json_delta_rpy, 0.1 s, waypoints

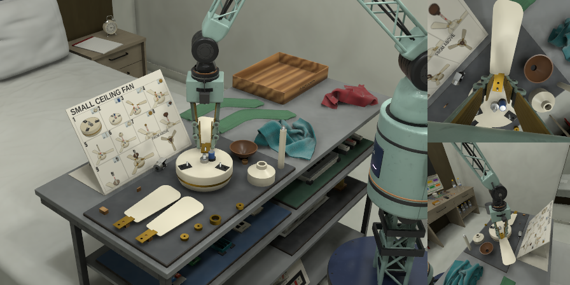R 735 66 908, 0 0 -100, -100 -1 0, 34. Base. Camera 627 1719 1885, 4 -86 -51, -100 -5 0

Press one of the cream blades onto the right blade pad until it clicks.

{"arm": {"position": {"x": 0.0, "y": -0.1, "z": 5.0}, "rotation": {"roll": 0.0, "pitch": -0.1, "yaw": -0.6}, "grip": 0.24}, "base": {"forward": -0.1, "left": -0.3, "turn_left": 0.0}}
